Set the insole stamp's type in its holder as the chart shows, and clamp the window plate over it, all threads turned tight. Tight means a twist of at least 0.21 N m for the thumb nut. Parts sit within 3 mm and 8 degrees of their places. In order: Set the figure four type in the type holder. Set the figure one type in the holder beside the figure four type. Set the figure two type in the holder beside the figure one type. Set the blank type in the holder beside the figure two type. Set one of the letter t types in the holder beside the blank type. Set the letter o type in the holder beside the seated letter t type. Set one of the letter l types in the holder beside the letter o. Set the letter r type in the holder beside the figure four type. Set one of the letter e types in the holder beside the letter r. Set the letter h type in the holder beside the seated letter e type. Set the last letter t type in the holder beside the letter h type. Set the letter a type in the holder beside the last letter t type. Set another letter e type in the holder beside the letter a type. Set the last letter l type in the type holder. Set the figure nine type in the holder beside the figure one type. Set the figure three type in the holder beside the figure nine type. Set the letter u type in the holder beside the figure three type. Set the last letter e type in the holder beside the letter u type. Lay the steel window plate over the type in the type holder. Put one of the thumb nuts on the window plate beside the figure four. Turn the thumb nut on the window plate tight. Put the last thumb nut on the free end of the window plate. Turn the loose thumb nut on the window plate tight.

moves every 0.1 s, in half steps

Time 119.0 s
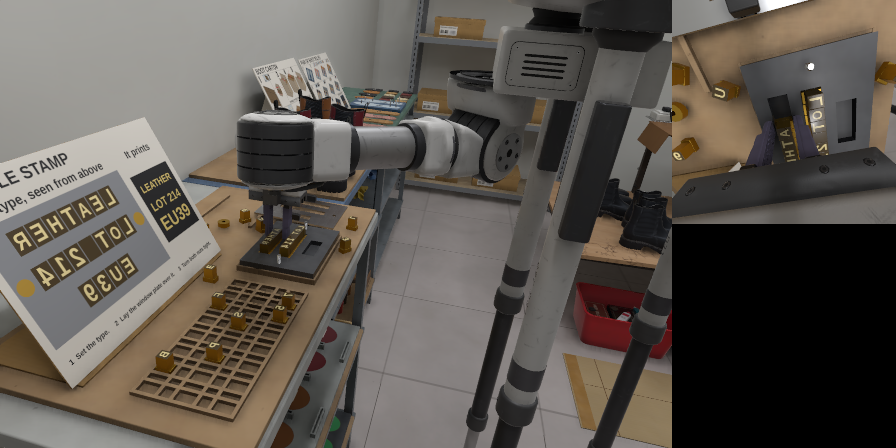C524 R476615486499600500597501475027e485542397

R500498500
R500486500
R499470502500498500500
R492460510500490500500
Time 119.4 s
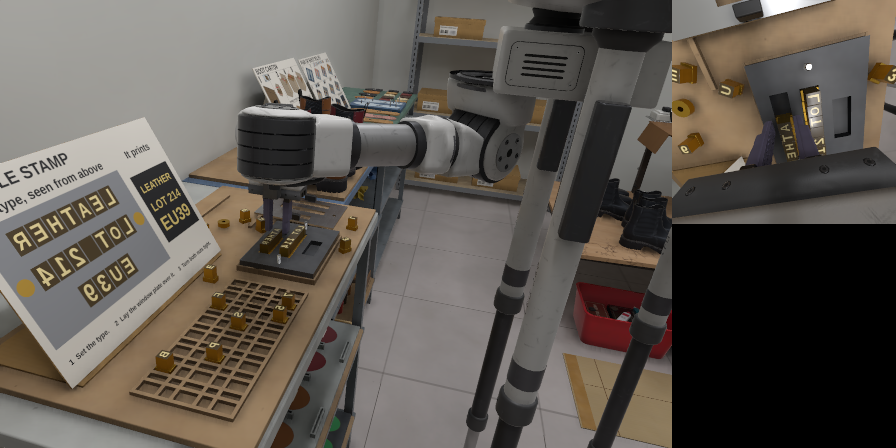C524 R476612486499600500597501475027e485540397

R481456524500476500503
R463468547500454500500
R448486568500434500500
R436502585500420500500e460510585
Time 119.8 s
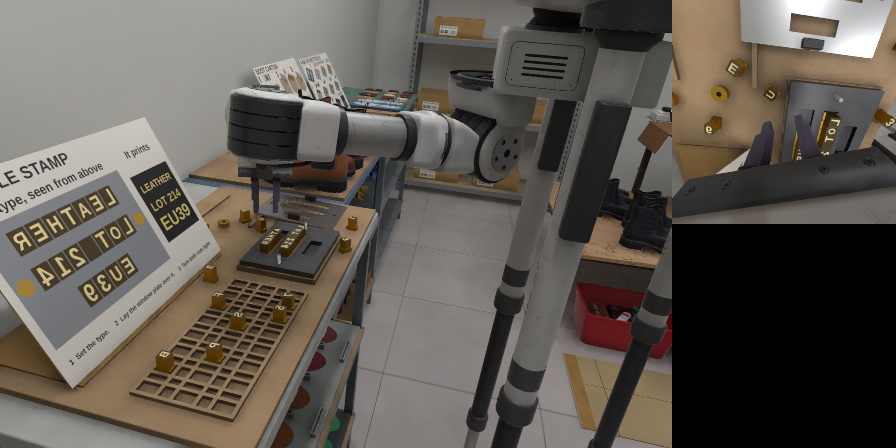C524 R467605498500600500599500515030e480537406

R431512591500412500500
R437520583500420500500
R449524565498434501500
R466520542501456502500
